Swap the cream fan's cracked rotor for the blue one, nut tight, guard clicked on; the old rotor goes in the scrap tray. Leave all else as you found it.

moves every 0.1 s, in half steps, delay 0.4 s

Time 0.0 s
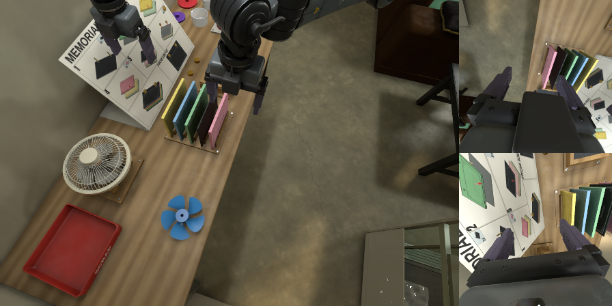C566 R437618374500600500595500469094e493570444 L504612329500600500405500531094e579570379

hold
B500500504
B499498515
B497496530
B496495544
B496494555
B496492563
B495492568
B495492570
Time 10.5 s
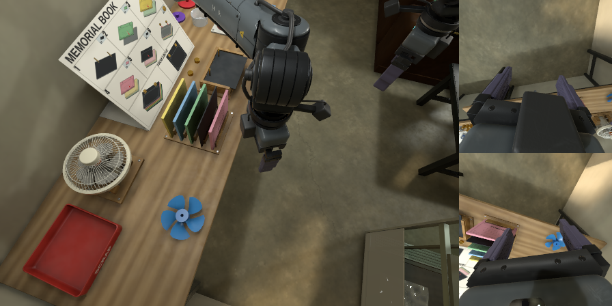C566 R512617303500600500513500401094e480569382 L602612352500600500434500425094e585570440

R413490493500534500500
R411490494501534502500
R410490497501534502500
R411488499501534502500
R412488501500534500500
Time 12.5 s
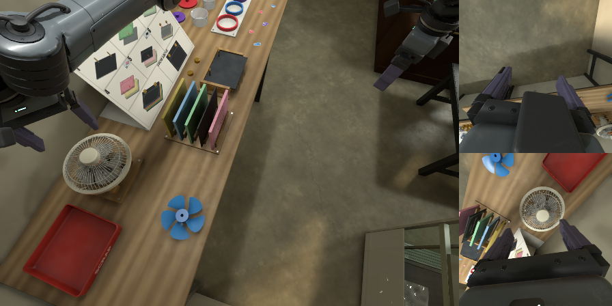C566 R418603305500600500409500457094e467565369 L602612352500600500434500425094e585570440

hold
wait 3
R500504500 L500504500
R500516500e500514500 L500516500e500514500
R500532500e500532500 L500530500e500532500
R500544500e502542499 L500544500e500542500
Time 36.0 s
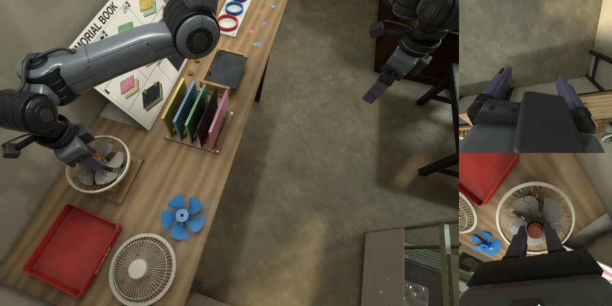C566 R414640305500600500458500591037e483582355 L602624352500600500434500425094e585582440

R500500500500602500500
R500500500500600500500
R500500500501600502500
R500500500500602500500
R500500500500602500500
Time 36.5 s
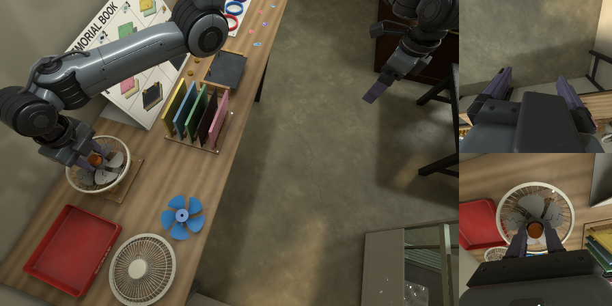C566 R414640306500600500553500585037e487583358 L602624352500600500434500425094e585582440

R499500498502600499500
R499500498502600499500
R500500500500600500500
R501500502500602500500
R500500500500602500500
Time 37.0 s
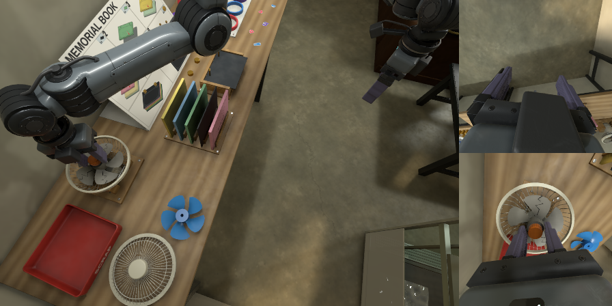C566 R414640305500600500600500502037e487583359 L602624352500600500434500425094e585582440

R499500498500600500500
R500500500502600499500
R500500500502602499500
R500500500500602500500
R500500500500600500500
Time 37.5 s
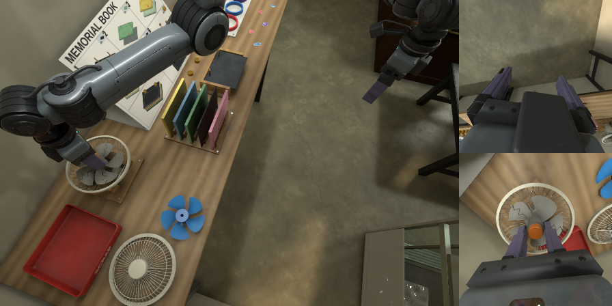C566 R414640305500600499557499418037e485583358 L602624352500600500434500425094e585582440

R500500500500600500500
R497498499500602500500
R500500500502602499500
R500500500502600499500e486494488
R500500500500600500500e495498496
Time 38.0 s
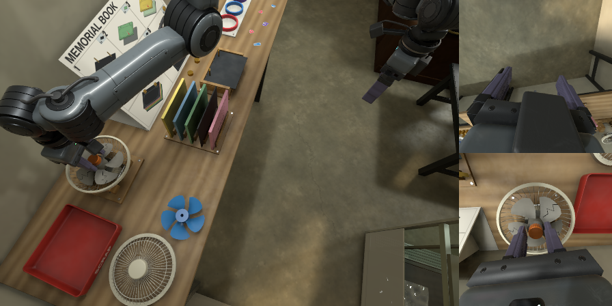C566 R414640305500600499463499407037e482582355 L602624352500600500434500425094e585582440

R501500502500602500500e499500498
R500500500500602500500e500500500
R499500498500600500500e500498500
R500500500500602500500e501500502
R500500500500602500500e498500501
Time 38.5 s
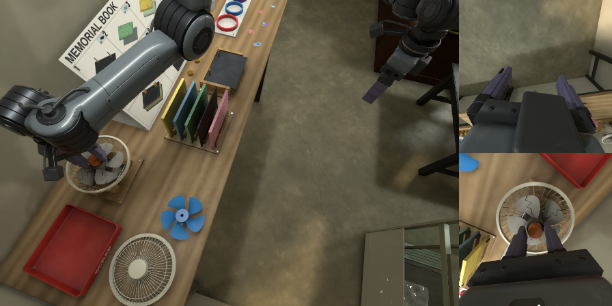C566 R414640306500600500402500480037e479580352 L602624352500600500434500425094e585582440

R500500500500602500500e498500501
R500500500500602500500e500500500
R500500500500602500500e498498497
R500500500500602500500e496496493
R500500500500592500500
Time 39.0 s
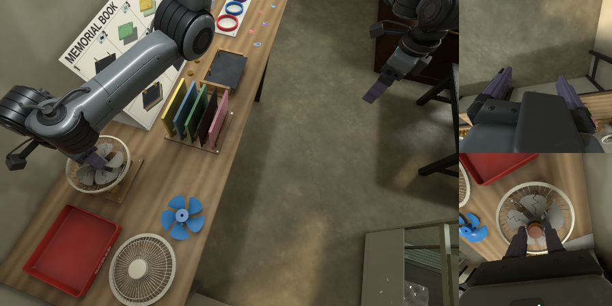C566 R414640305500600500429500571037e479580352 L602624352500600500434500425094e585582440

R500500500500572500500e495496491
R500500500500546500500
R501500502500520500500
hold
hold
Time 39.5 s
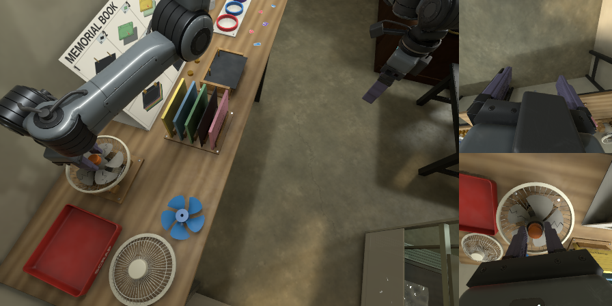C566 R414640305500600500514500599037e478580350 L602624352500600500434500425094e585582440

hold
R500500500500500500463
hold
hold
hold
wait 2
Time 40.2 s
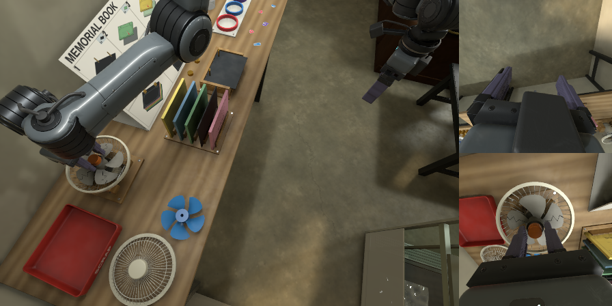C566 R414640306500600500529500596037e478579350 L602624352500600500434500425094e585582440

R498500501502476499500
R498500501502434499500
R498500501500406500500
R498500501500398500500
R500500500500398500500
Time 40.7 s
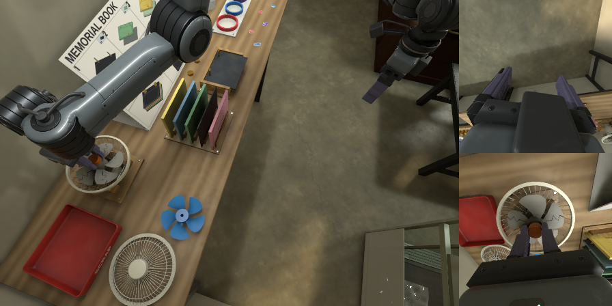C566 R414640305500600500521500598027e478580350 L602624352500600500434500425094e585582440

R498500501500398500500
R500500500500398500500
R500500500500398500500
R500500500500398500500
R500500500500398500500
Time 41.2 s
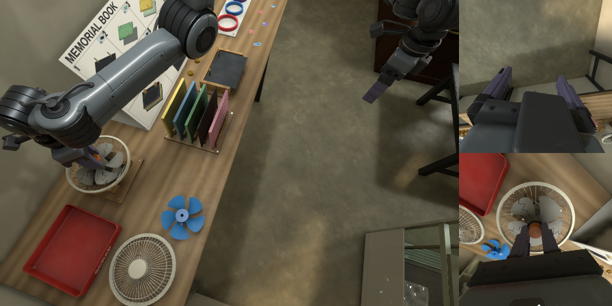C566 R414640305500600500441501581027e482582355 L602624352500600500434500425094e585582440

R500500500500398500500
R500500500498398501500
R500500500500400500500
R500500500500400500500
R500500500500400500500
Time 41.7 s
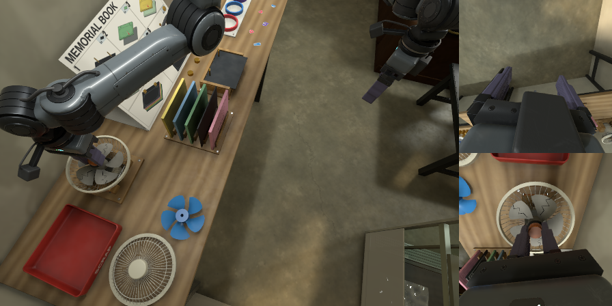C566 R414640305501600500400501494027e485583358 L602624352500600500434500425094e585582440

R500500500500398500500
R500500500500398500500
R500500500500400500500
R500500500500400500500
R500500500500398500500
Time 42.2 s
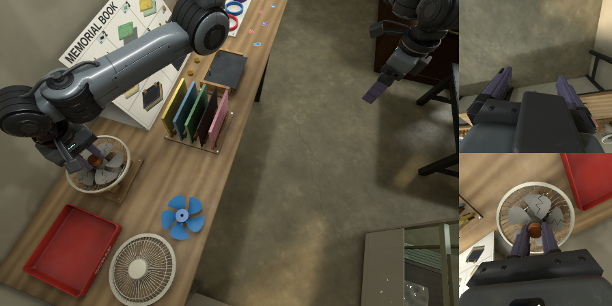C566 R414640305500600500450500414027e487583359 L602624352500600500434500425094e585582440

R500500500499398498500
R500500500499400498500
R500500500500400500500e488496488
R500500500500398500500
R501500502499398498500
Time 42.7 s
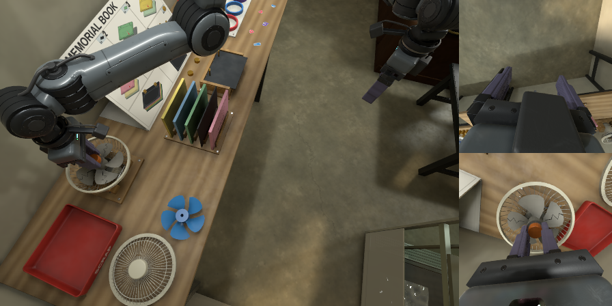C566 R414639305500600501545500411027e486583358 L602624352500600500434500425094e585582440

R500500500499400498500
R500500500500400500500
R498500501500398500500
R498500501500398500500
R498500501500400500500e484494493
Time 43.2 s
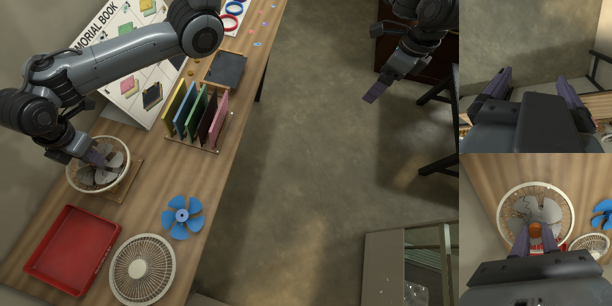C566 R414639305500600500600500498027e482582355 L602624352500600500434500425094e585582440

R498500501500400500500e494496497
R498500501500398500500e499498498
R498500501500398500500e499498498
R498500501500398500500e499500498
R498500501500398500500e499500498
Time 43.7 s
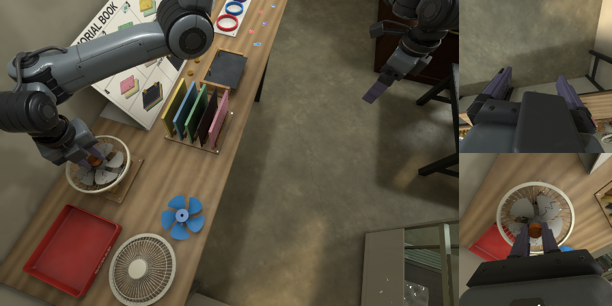C566 R414639305500600500565500576027e478580353 L602624352500600500434500425094e585582440

R498500501500400500500e500500500
R498500501500400500500e501500502
R500500500500398500500e498500501
R500500500500398500500e495498499
R500500500500398500500e491498496
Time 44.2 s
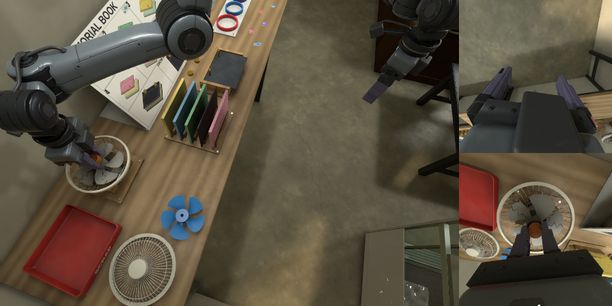C566 R414639305500600499472501596027e478580353 L602624352500600500434500425094e585582440

R500500500500408500500
R500500500500428500500e489496497
R500500500500452500500
hold
R500500500500496500500
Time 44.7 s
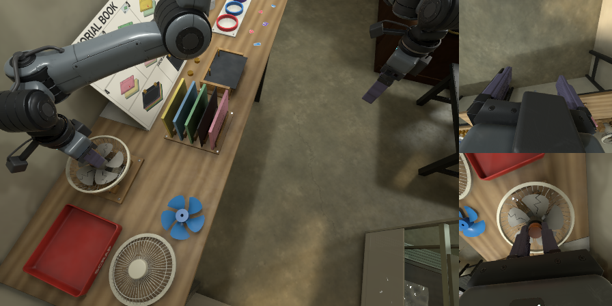C566 R414639305501600500405501531027e476579352 L602624352500600500434500425094e585582440

hold
hold
R500500500501500502511
hold
hold
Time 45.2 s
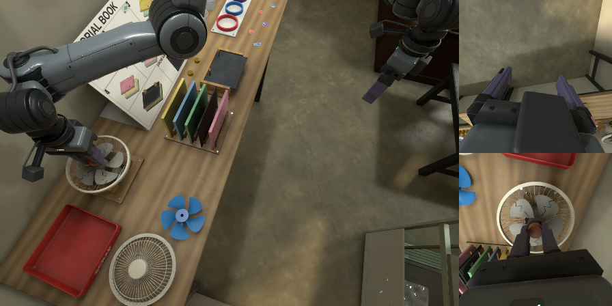C566 R414639305501600500400501502027e476579352 L602624352500600500434500425094e585582440

hold
hold
hold
R500500500500524500500
R500500500500564500500
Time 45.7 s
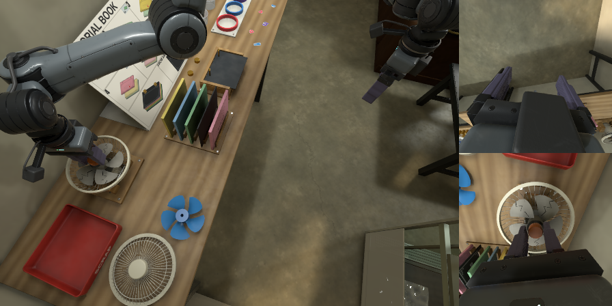C566 R414639305500600500400500502038e475579352 L602624352500600500434500425094e585582440

R500500500500592500500
R500500500500600500500
R500500500500600500500
R499500498501598502500
R500500500501598502500
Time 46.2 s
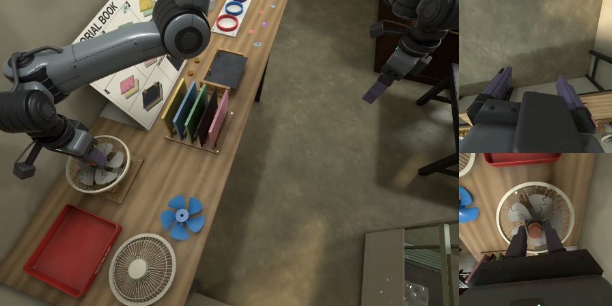C566 R414639305501600500410500543038e479580353 L602624352500600500434500425094e585582440

R500498500498598501500
R502500499500598500500
R500500500501598502500
R498500501501600502500
R501500502500600500500
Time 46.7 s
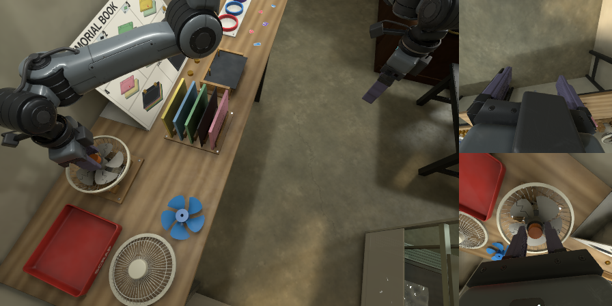C566 R414639306500600500484501599038e484582355 L602624352500600500434500425094e585582440

R502500499500598500500
R499500498500598500500
R498500501500600500500
R500500500500598500500
R500500500502598499500
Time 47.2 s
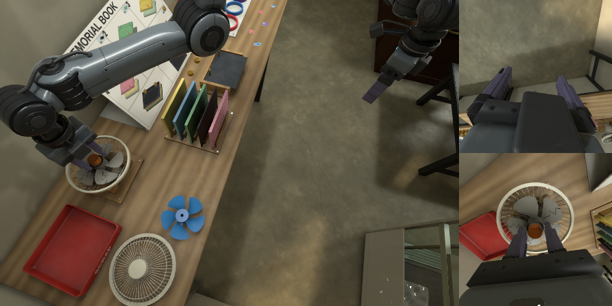C566 R414639305500600500572500569038e487583358 L602624352500600500434500425094e585582440

R500500500502600499500
R500500500501600502500
R500500500501598502500
R500500500500598500500
R499500498500598500500
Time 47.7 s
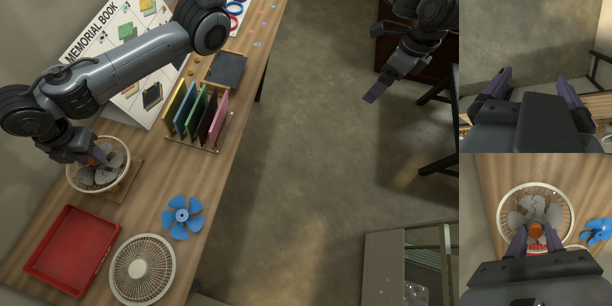C566 R414639305501600500598499479038e487583359 L602624352500600500434500425094e585582440

R500500500500588500500
R500500500500570500500
R500500500502546499500
hold
R500500500500502500500
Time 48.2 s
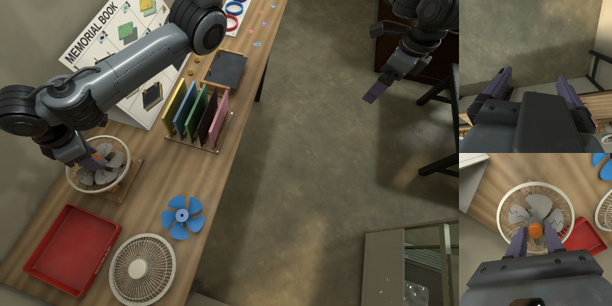C566 R414639305500600500542500409038e485583358 L602624352500600500434500425094e585582440

hold
hold
R498498501500500500500
hold
R500500500500500500463
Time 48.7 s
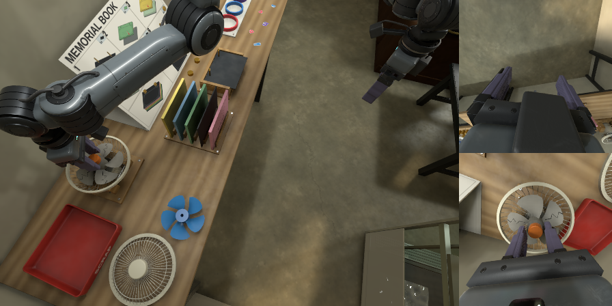C566 R414639305500600500522500402038e484582358 L602624352500600500434500425094e585582440

hold
hold
hold
hold
hold
R500500500500476500500
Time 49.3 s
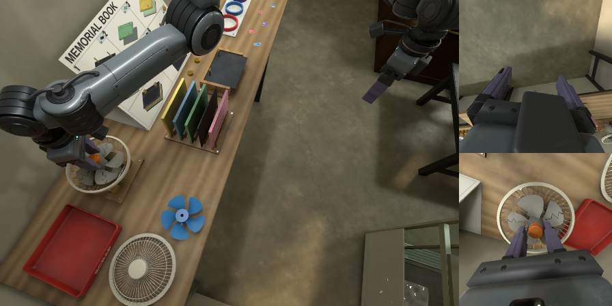C566 R414639305500600500522500402028e483582358 L602624352500600500434500425094e585582440

R500500500500436500500
R500500500500408500500
R500500500500400500500
R498500501500400500500
R500500500500400500500
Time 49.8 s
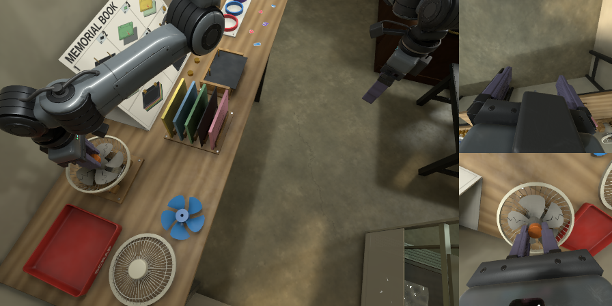C566 R414639305500600500544500410027e484583358 L602624352500600500434500425094e585582440

R500500500500400500500
R500500500500400500500
R500500500500400500500
R500500500500400500500
R500500500500400500500
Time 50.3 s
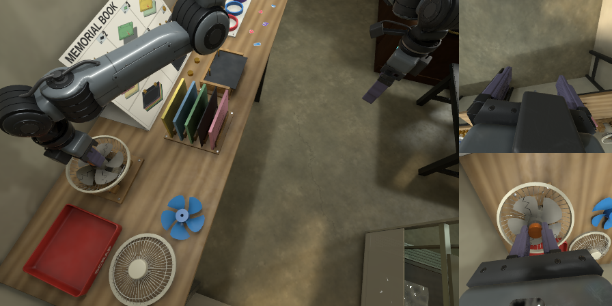C566 R414639305500600500599500486027e487583359 L602624352500600500434500425094e585582440

R500500500500400500500
R500500500500400500500
R500500500500400500500
R500500500500400500500e496500493
R500498500500400500500
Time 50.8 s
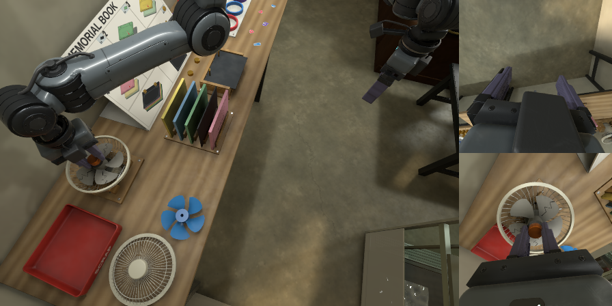C566 R414639305500600500567500574027e486583358 L602624352500600500434500425094e585582440

R500498500500400500500
R500498500500400500500
R500496500500400500500
R500496500500400500500
R500494500500410500500
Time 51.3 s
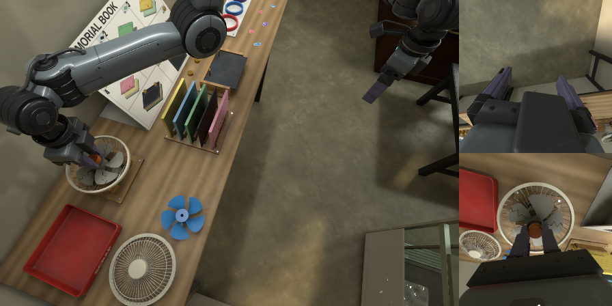C566 R414639305500600500476500597027e484582356 L602624352500600500434500425094e585582440

R500496500500430500500
R500500500502456499500
R498500501501482497500
R500500500499496498500
hold
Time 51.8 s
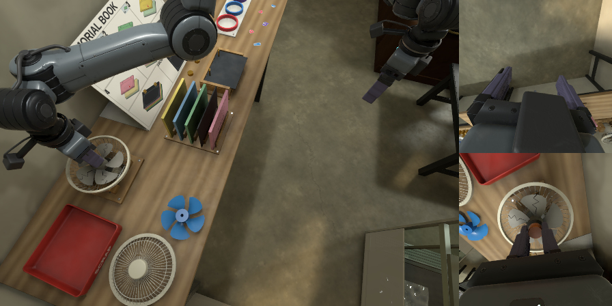C566 R414638305500600500410500544027e480581352 L602624352500600500434500425094e585582440

hold
R498492501
R500482500
R502470499501502502500
R506462499501504502500
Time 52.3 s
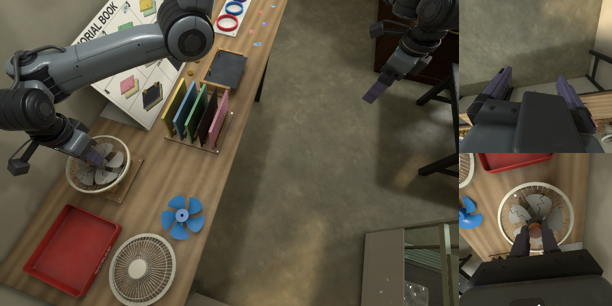C566 R414638306501600500407501536027e479580351 L602624352500600500434500425094e585582440

R531462498500508500500e554500466
R563470497502510499500
R587486498502508499500
R595496495500508500500e586510519
R596504494502510499500
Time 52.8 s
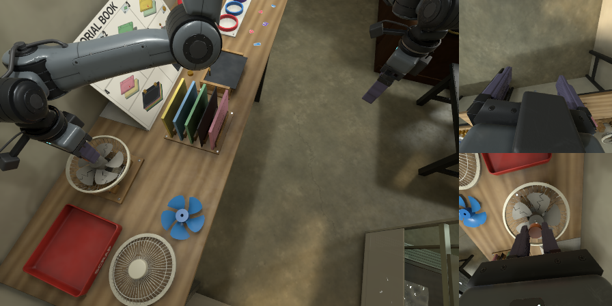C566 R416630305500600499408500539027e487580343 L601624352500600500434500425094e585582440

R595514495502510499500
R586532493500512500500
R576552495500512500500
R556572497499512498500
R536586498497512499500
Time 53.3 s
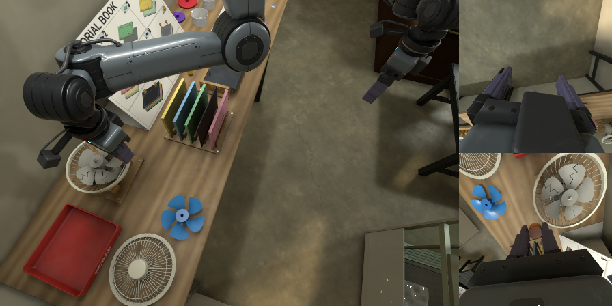C566 R442629304500600500412500548027e510582347 L602624352500600500434500425094e585582440

R518594499497510499500
R505596501499510498500
R499590503499508498500
R498578501497506499500
R497558502498506501500
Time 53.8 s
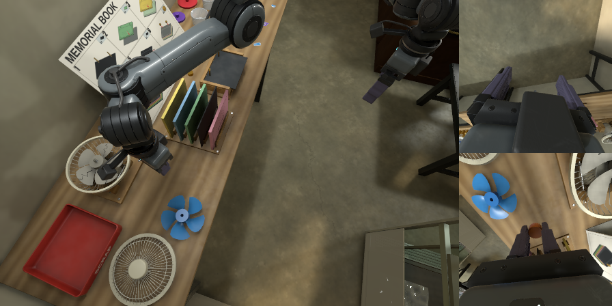C566 R456649302499600500418499557027e499585371 L602624352500600500434500425094e585582440

R496538500
R497524499
R497514499
R497506499
hold
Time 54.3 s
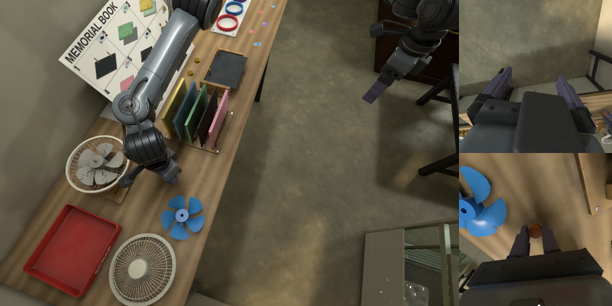C566 R456668303500600500422500562027e483583378 L602624352500600500434500425094e585582440

hold
R498500501500500500525
hold
hold
hold
hold
